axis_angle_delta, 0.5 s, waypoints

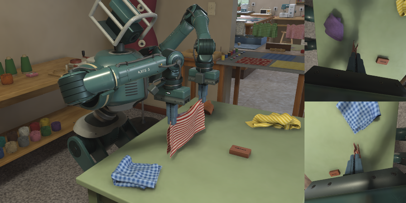R 404 -198 955, 1 2 -100, -100 0 -1, 2. L 404 44 956, -1 0 -100, 100 0 -1, 3. Base. Camera 849 -977 1362, -52 78 -35, 83 55 -2

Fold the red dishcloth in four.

right position: 0.0 0.1 0.0; rotation: -0.04 -0.99 -0.14 0.1; gripper: 0.0
left position: 0.0 0.0 0.0; gripper: 0.0
base: 0.0 -0.1 0.0
